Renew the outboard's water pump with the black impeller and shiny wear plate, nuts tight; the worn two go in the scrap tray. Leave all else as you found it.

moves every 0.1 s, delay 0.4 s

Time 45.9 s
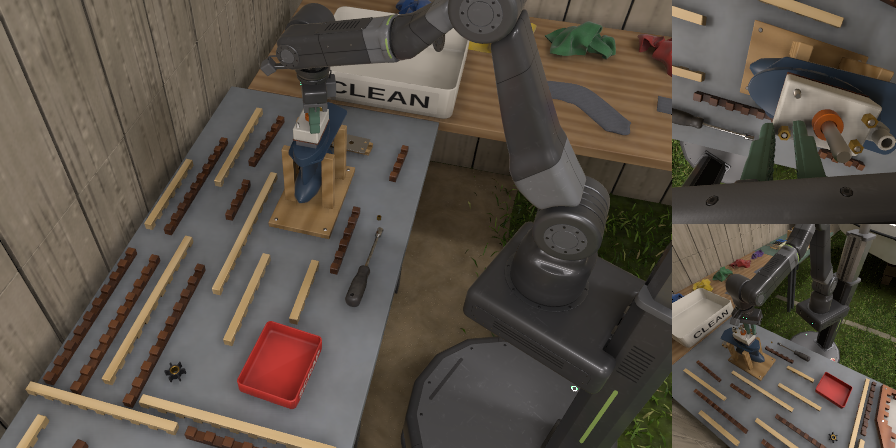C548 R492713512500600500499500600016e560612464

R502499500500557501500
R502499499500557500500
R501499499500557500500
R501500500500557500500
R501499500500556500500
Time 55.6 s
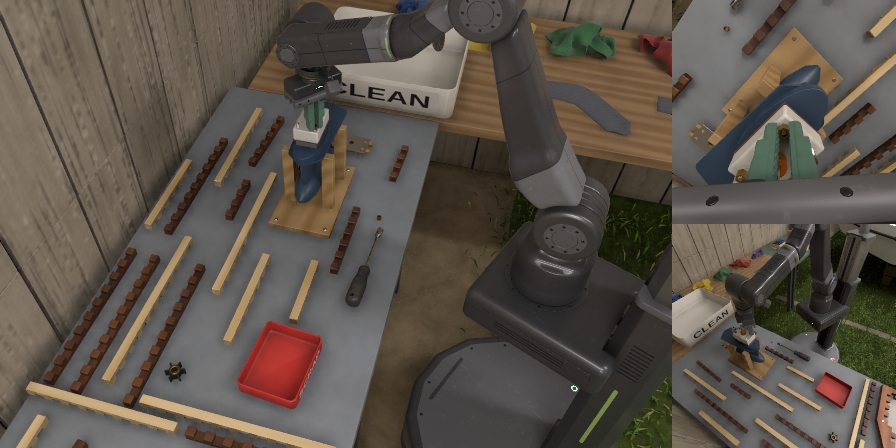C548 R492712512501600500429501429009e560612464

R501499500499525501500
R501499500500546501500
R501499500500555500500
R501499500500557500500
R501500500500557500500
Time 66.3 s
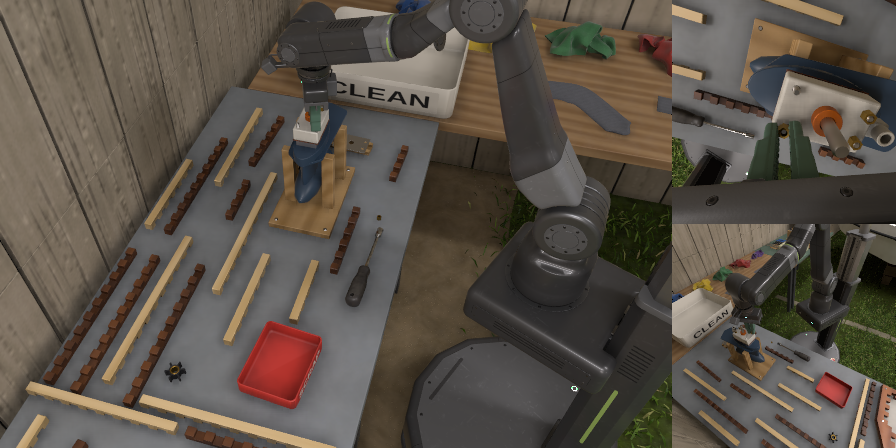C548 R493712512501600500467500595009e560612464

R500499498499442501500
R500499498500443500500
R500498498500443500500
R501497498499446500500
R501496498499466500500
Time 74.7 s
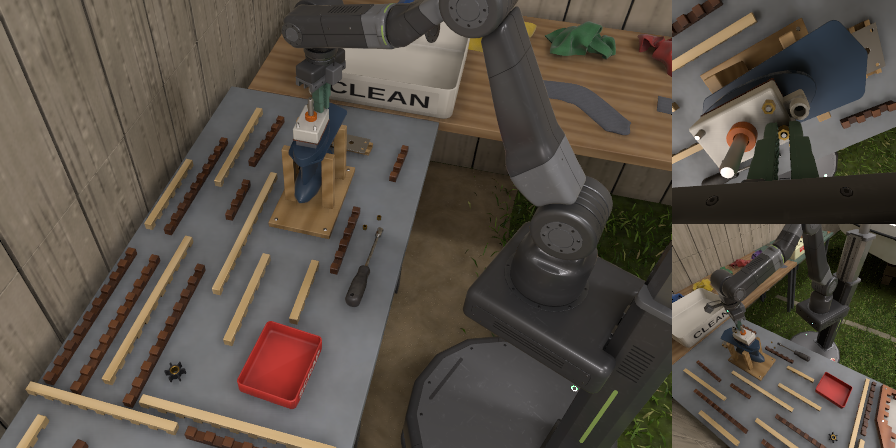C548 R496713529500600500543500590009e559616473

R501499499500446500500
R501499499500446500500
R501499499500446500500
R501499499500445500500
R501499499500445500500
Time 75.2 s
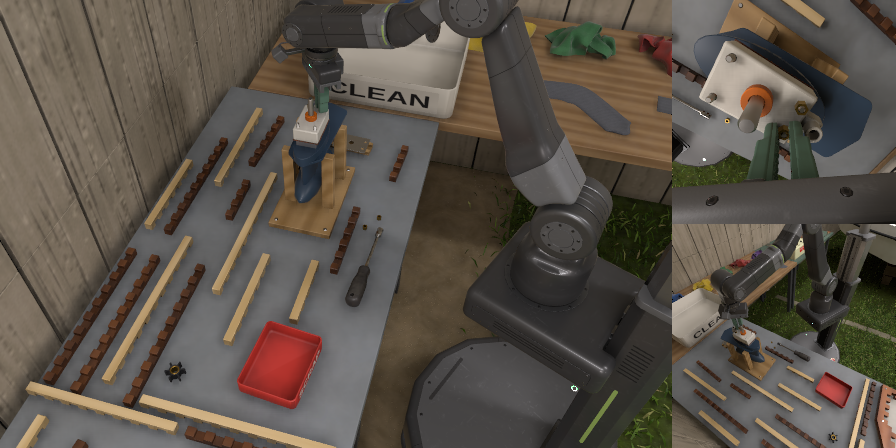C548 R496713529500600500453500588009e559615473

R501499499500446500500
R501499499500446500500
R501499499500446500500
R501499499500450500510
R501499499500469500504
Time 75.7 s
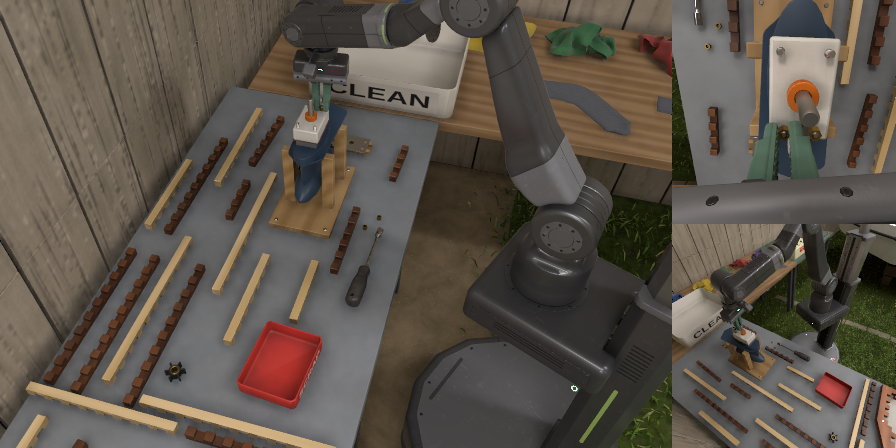C548 R496713529500600500400500504009e559615473

R501499499500489500500
hold
hold
hold
R500499500500504500503
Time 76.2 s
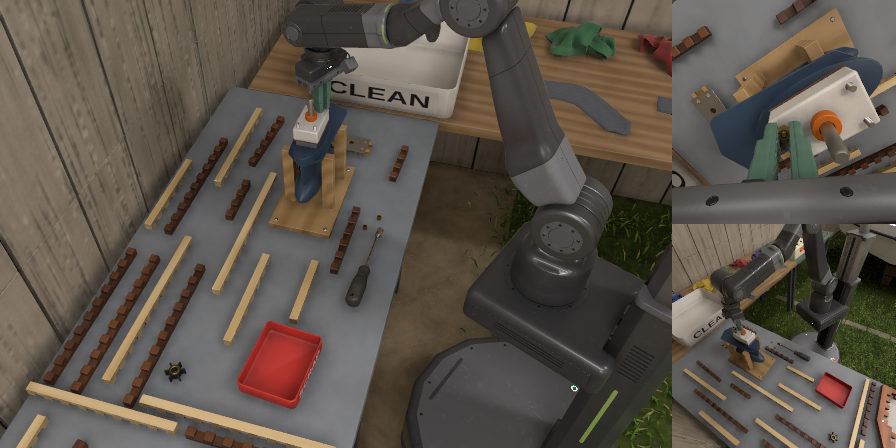C548 R496713529500600500434500425009e559615473

R500495500500523500500
R501492500500544500500
R501493500500553500500
R501496500500554500500
R501498499500555500500
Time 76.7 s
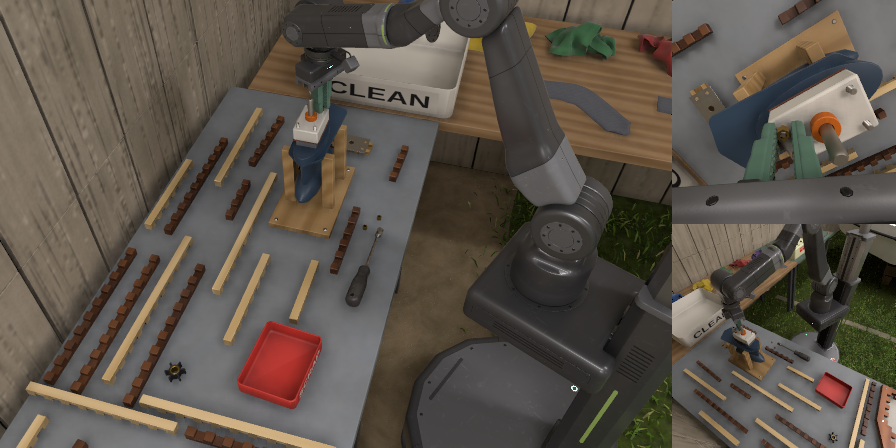C548 R496713529500600500433500426013e559616473

R501499499500555500500
R501499500500554500500
R501499500500554500500
R501499500500555500500
R501499499500555500500
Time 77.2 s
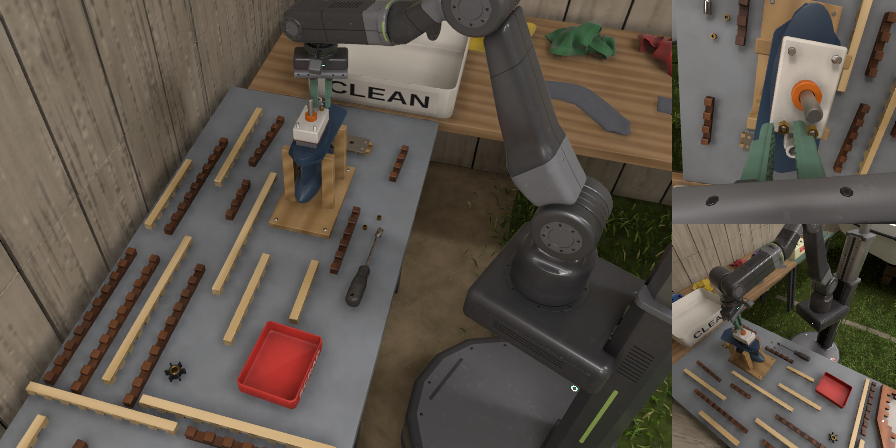C548 R496710529500600500402500522016e560615472

R501499499500555500500
R501499499500554500500
R500499500500554500500
R500500500500555500500
R501500499500555500500
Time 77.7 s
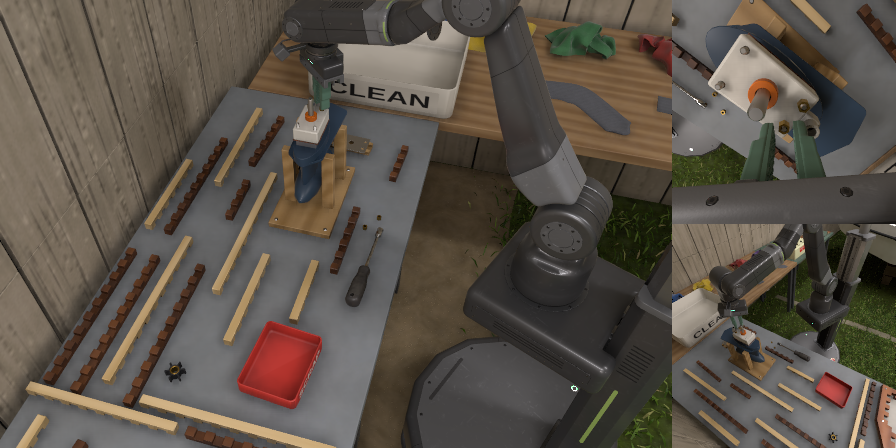C548 R496710529500600500460500592016e560615472

R501499499500554500500
R501499500500554500500
R501500500500555500500
R501500500500555500500
R501501499500550500500
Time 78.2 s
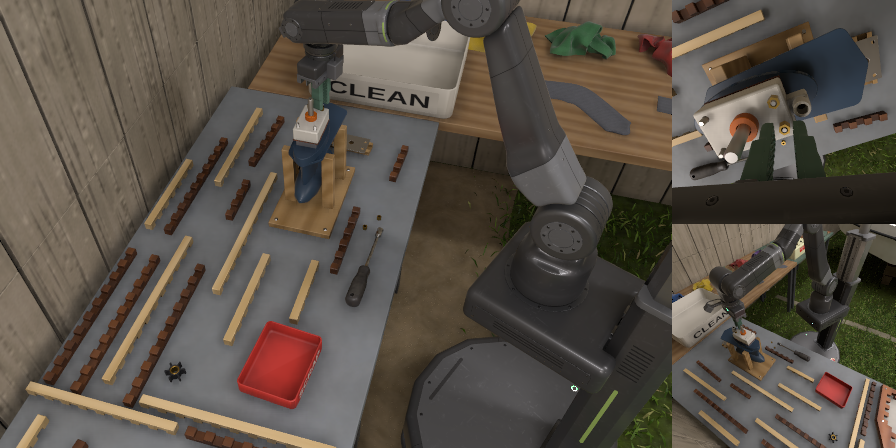C548 R496710529500600500560500580016e559615472

R501504499500531501500
R501507499500511501484
hold
R501501500
hold
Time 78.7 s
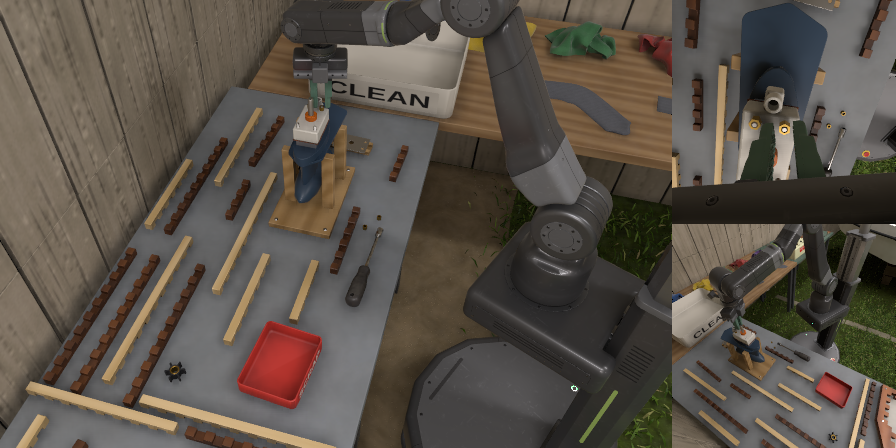C548 R496711529500600500599500486016e559615472

hold
hold
hold
hold
R501500500500477500500
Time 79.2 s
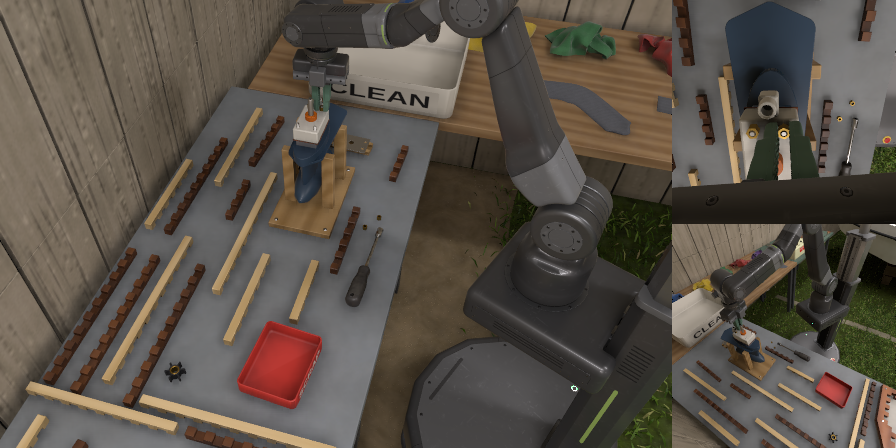C548 R496713529500600500598500481009e559615473

R501500500500453500500
R501500500500446500500
R501500500500446500500
R500500500500446500500
R500500500500445500500
R500500500500445500500
R500500499500446501500
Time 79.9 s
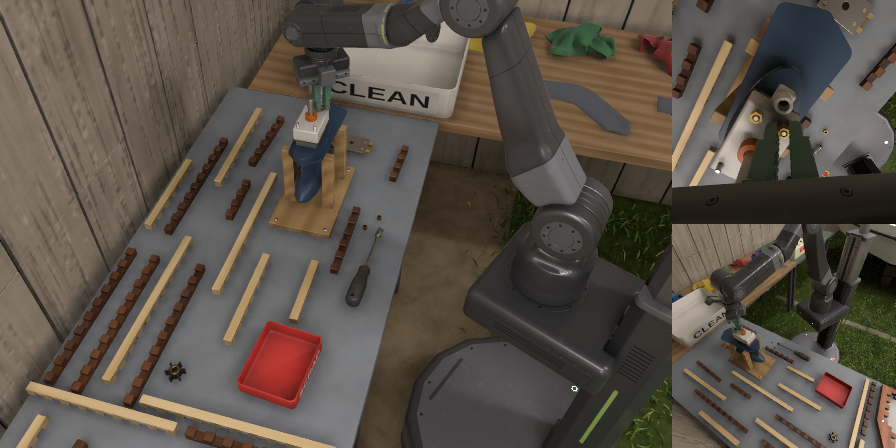C548 R496713529500600500584500555009e559616473

R500500499500446501500
R500500499500445500500
R500500499500445500500
R500500499500446500500
R500500499500446501500
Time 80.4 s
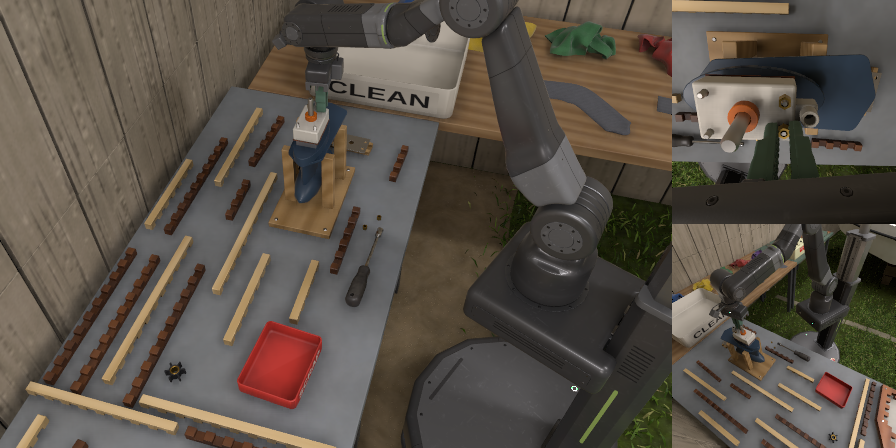C548 R496712529500600500495500600009e559616473

R500500499500445501500
R500500499500445500500
R500500499500446500500
R501500499500446500500
R501500499500445500500
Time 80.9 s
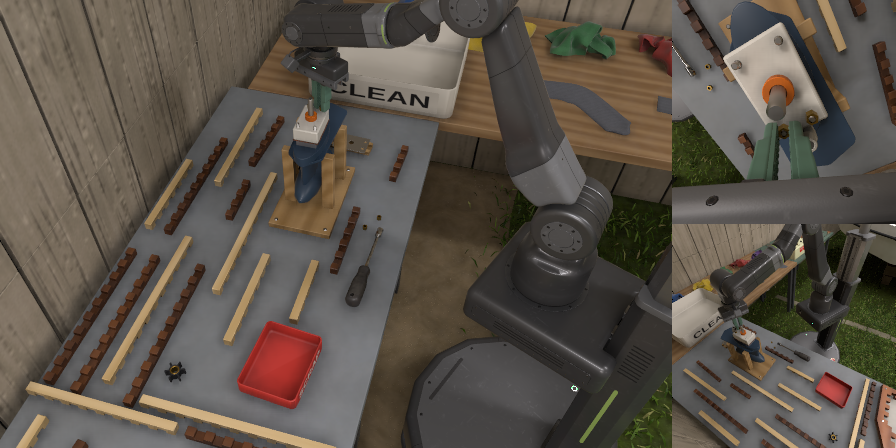C548 R496712529500600500416500554009e559616473

R501500499500445500500
R501500499500449500510
R501500499500469500504
R501500499500490500500
hold
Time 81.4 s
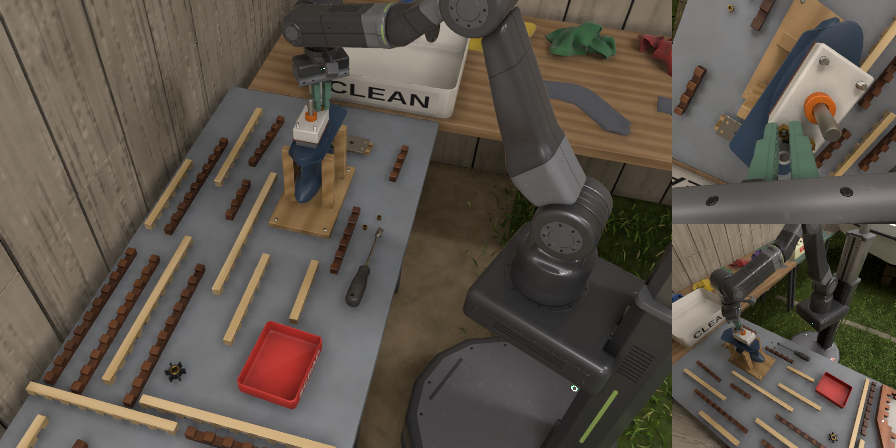C548 R496712529500600500416500445009e559616473

R501499499500500500500
hold
R501498499500504500503
R501495500500523500500
R501492500500544500500
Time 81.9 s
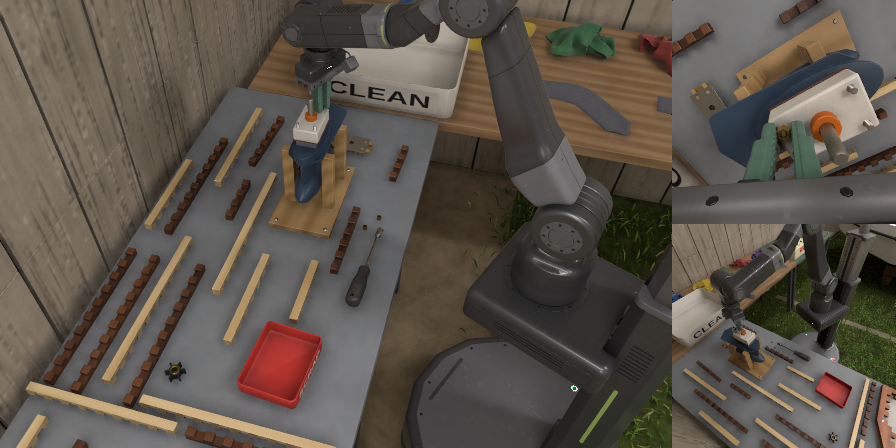C548 R496713529500600500435500424013e559616473

R501493500500553500500
R500496500500554501500
R500498499500555501500
R501499499500555500500
R501499500500554500500
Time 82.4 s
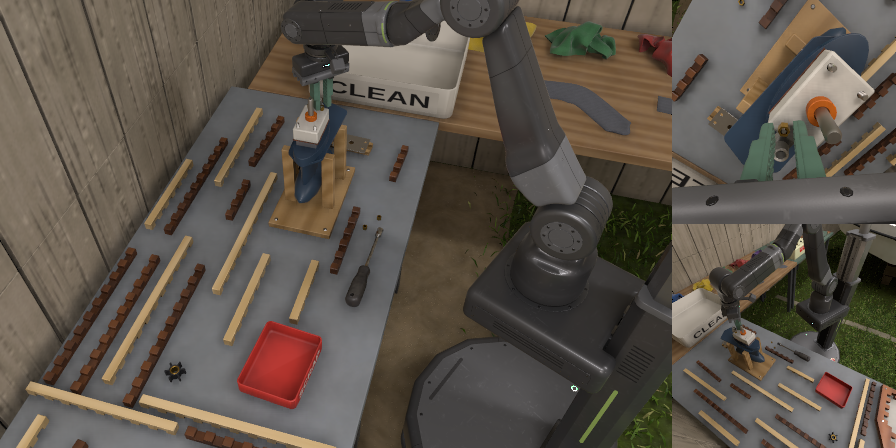C548 R496710529501600500405500470016e559615472

R501499500500554500500
R501499499500555500500
R501499499500555500500
R501499500500554500500
R501499500500554500500
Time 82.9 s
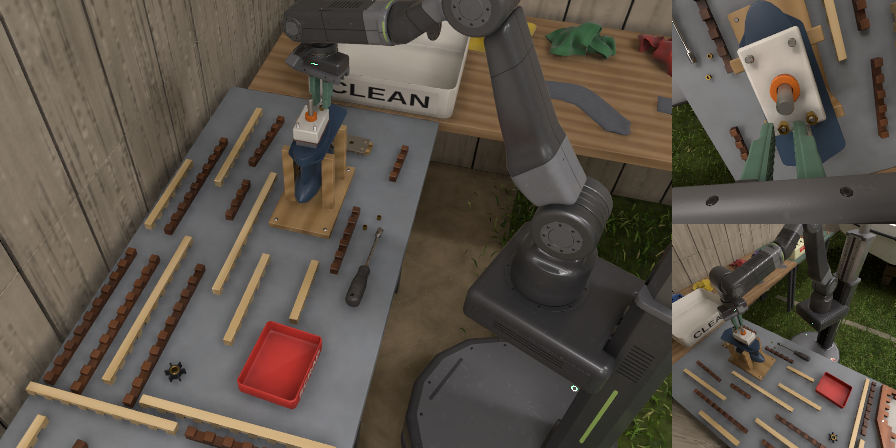C548 R496710529500600500426500568016e560615472

R501500500500555500500
R501500499500555500500
R501499499500554500500
R501499499500554500500
R501499500500555500500
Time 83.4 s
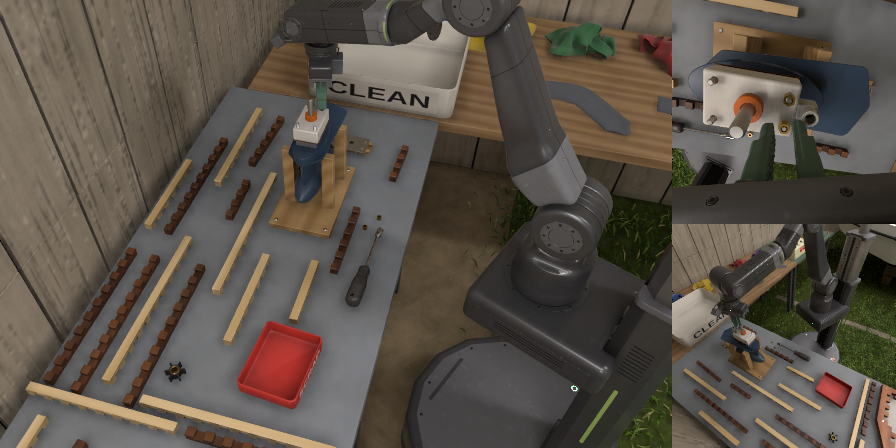C548 R496710529500600500522500598016e560615472

R501499500500555500500
R501500500500554500500
R501502499500550500500
R501505499500532501500
R501507499500511501484
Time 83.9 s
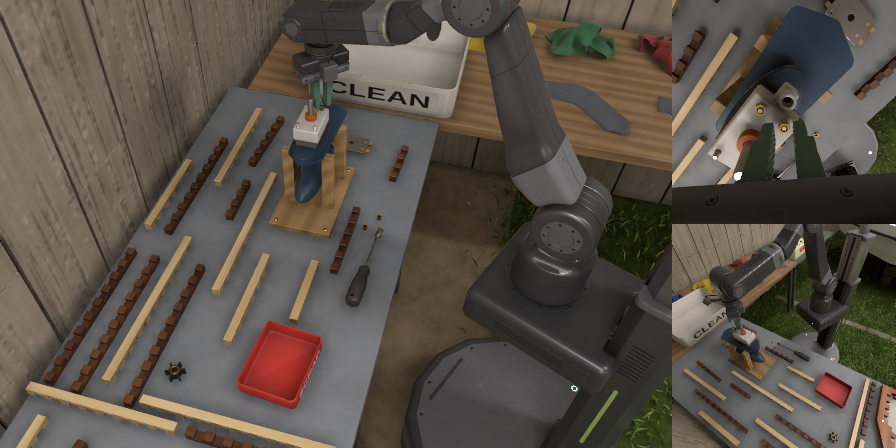C548 R496710529500600500596500530016e559615472

R501504500
hold
hold
hold
hold
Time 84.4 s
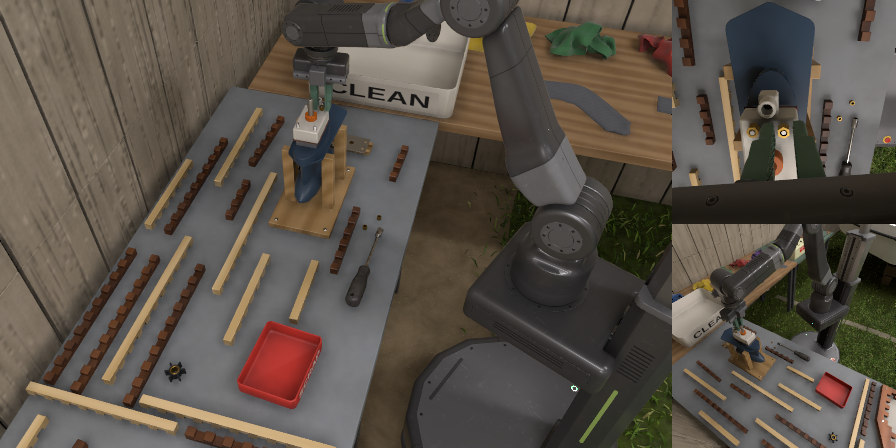C548 R496712529500600500598500481016e559615473

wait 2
R501499499500477500500
R501499499500454500500
R501499499500446500500
R501499499500445500500
R501499499500446500500
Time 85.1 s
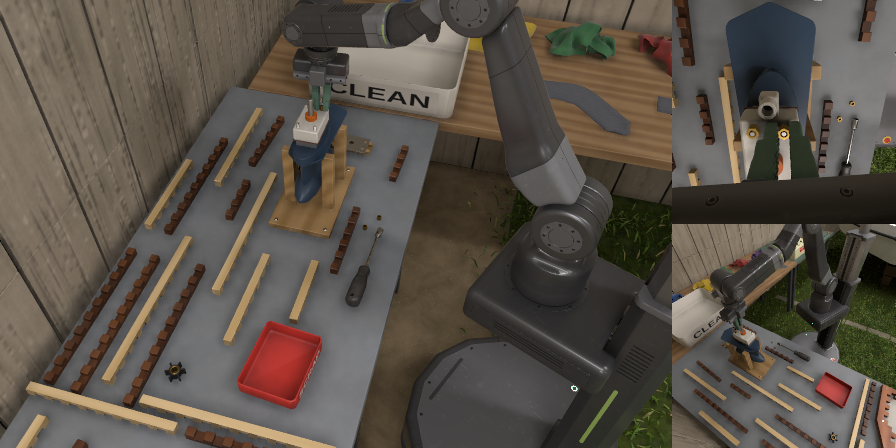C548 R496712529500600500600500496009e559615473

R501499499500446500500
R501499499500445500500
R501499499500445500500
R501499499500446500500
R501499499500446500500
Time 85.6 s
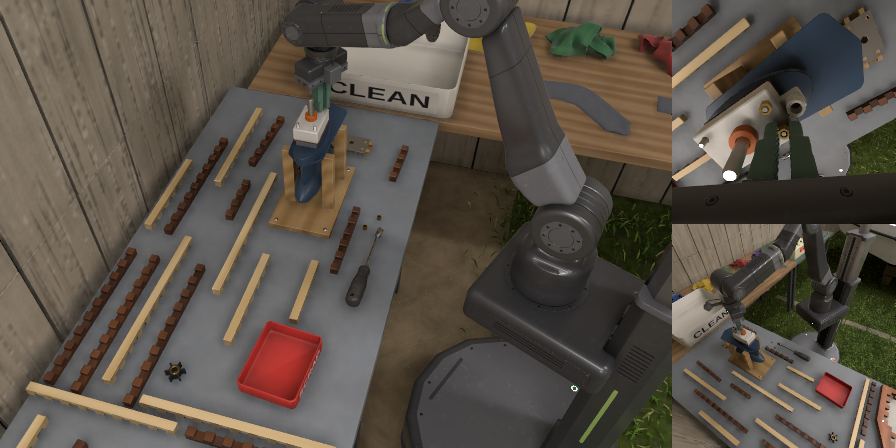C548 R496712529500600500563500578009e559615473

R501499499500445500500
R501499499500445500500
R501499499500446500500
R501499499500446500500
R501499499500445500500
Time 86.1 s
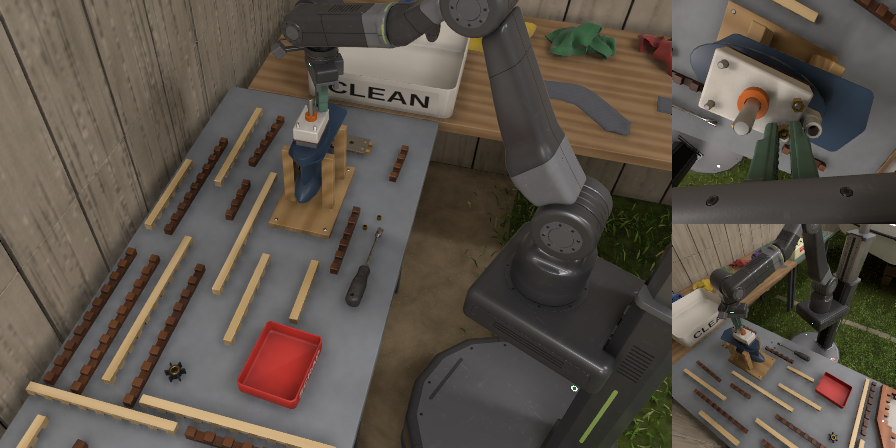C548 R496712529500600500454500589009e559615473

R501499499500445500500
R501499499500446500500
R501499499500446500500
R501499499500445500500
R501499499500449500510
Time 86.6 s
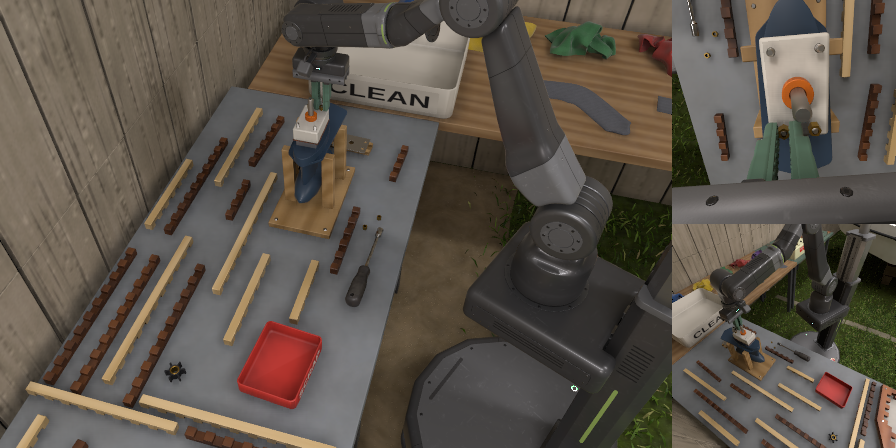C548 R496712529500600500401500515009e559615473

R501499499500469500504
R501499499500489500500
hold
hold
hold
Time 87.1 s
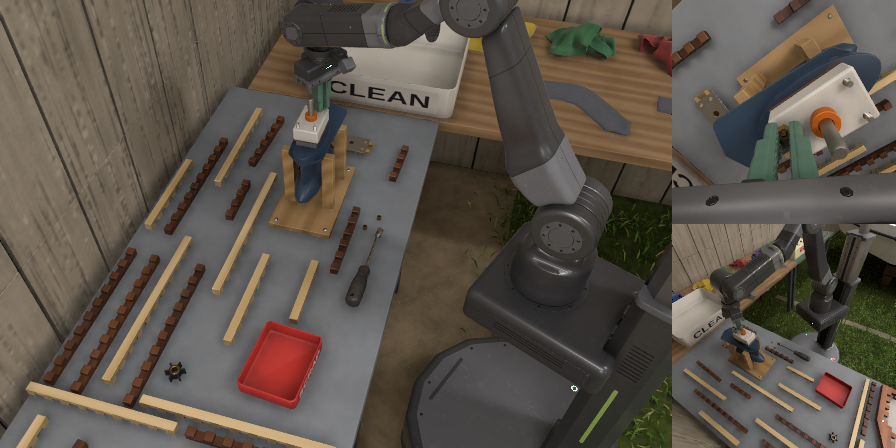C548 R496712529500600500434500425017e559615473

R501499500500504500503
R501496500500524500500
R501493500500544500500
R501493499500553500500
R500495499500554500500
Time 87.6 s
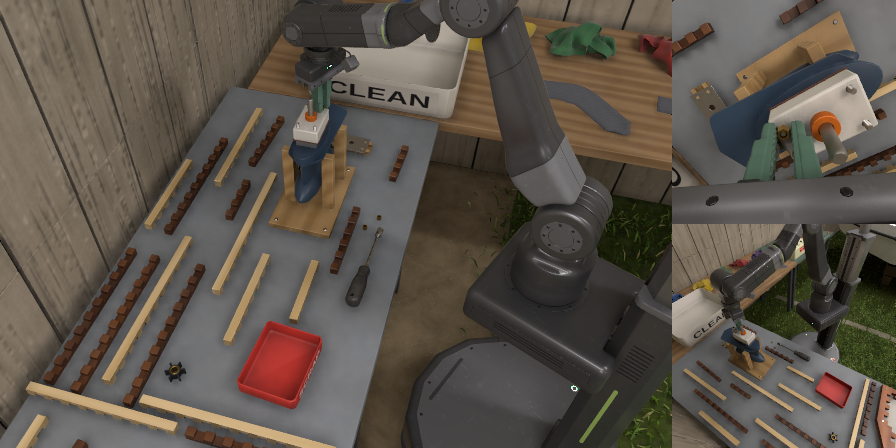C548 R496712529500600500434500425013e559615473

R500497500500554500500
R501499500500555500500
R501500499500555500500
R501499499500554500500
R501499500501554500500
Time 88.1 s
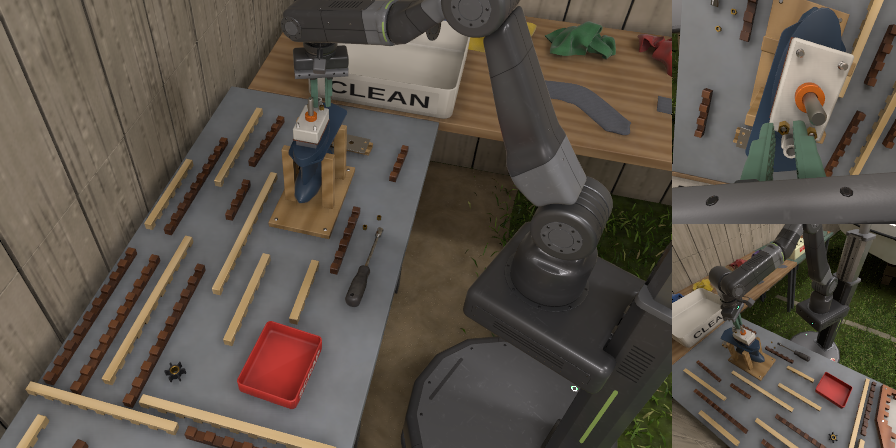C548 R496710529500600500400500501016e559615472

R501499500501555500500
R501499499500555500500
R501499499500555500500
R501500500500554500500
R501500500500554500500
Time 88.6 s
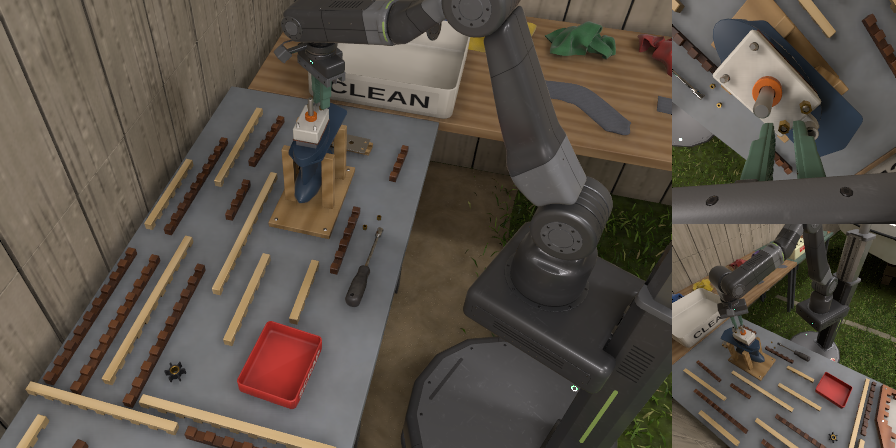C548 R496710529500600500460500592016e560615472

R501499500500555500500
R501499499500555500500
R501499499500554500500
R501499499500554500500
R501500500500555500500
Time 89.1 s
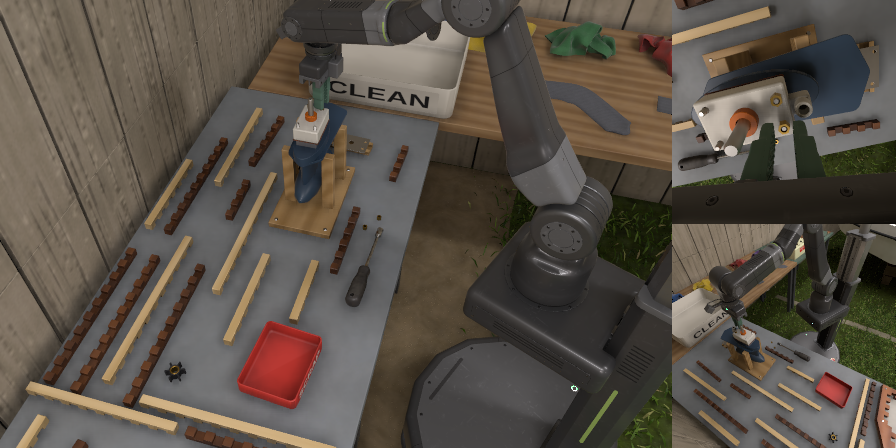C548 R496710529500600500551500586016e559615472

R501502500501551500500
R501505500501531500500
R500506499500510501484
R501504499
R501501499500500500500
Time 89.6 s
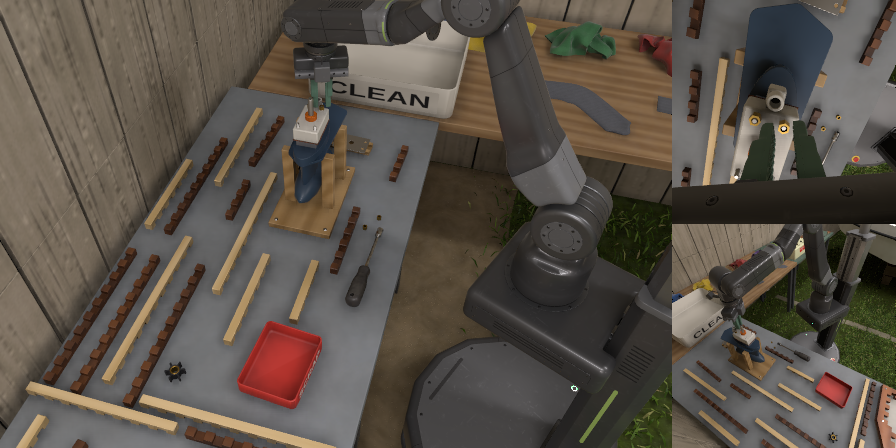C548 R496710529501600500600499499016e559615472

hold
R501500500
hold
hold
hold
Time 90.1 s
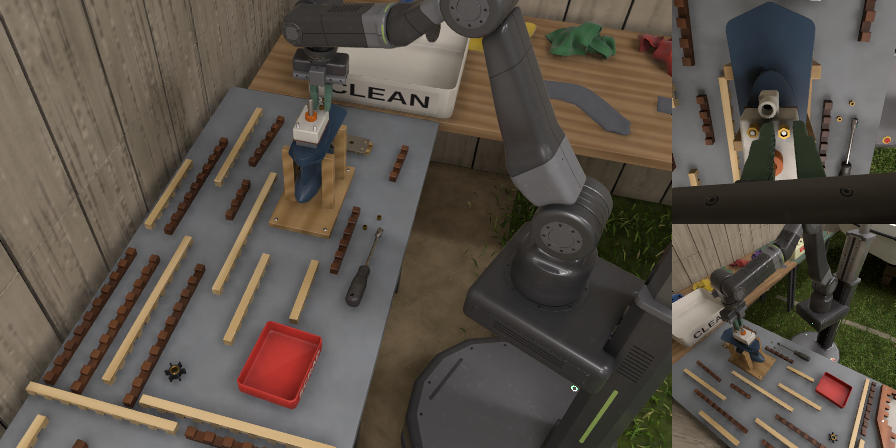C548 R496712529500600500598500481011e559615473

R501500500500477500500
R501500500500454500500
R501500500500446500500
R500500500500445500500
R500500500500445500500
R500500500500446500500
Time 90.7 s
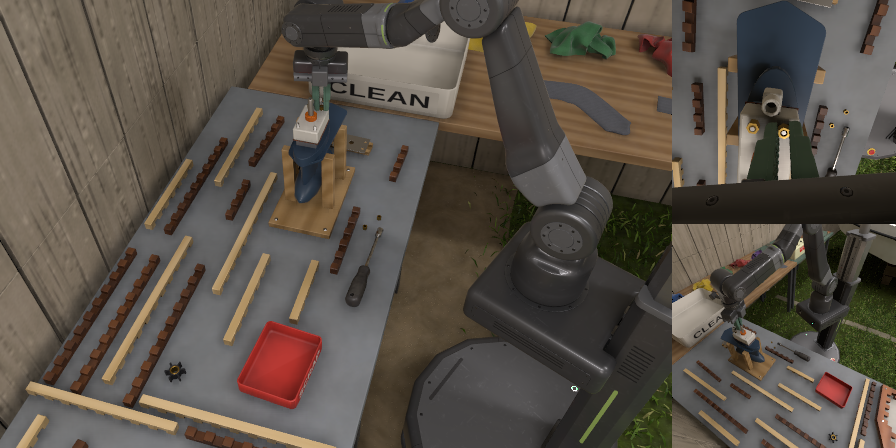C548 R496712529500600500599500516009e559615473

R500500500500446500500
R500500500500445501500
R500500500500445501500
R500500499500446500500
R500500499500446500500
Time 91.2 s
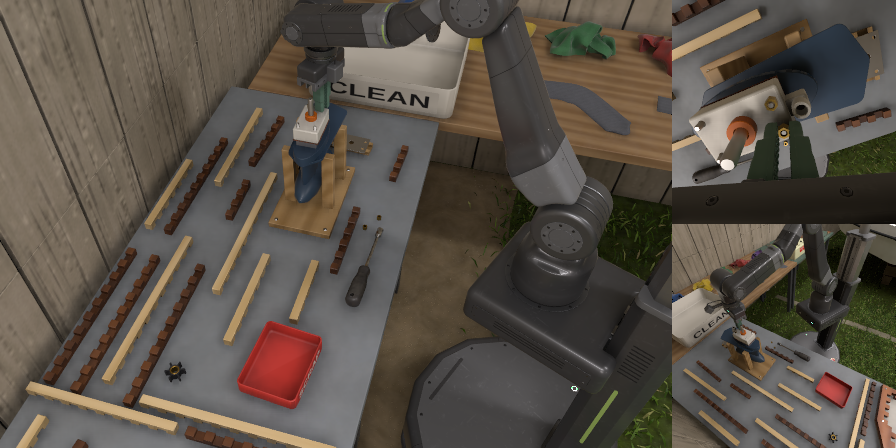C548 R496712529500600500545500589009e559615473

R500500499500445500500
R500500499500445500500
R500500499500446501500
R500500499500446500500
R500500498500445500500
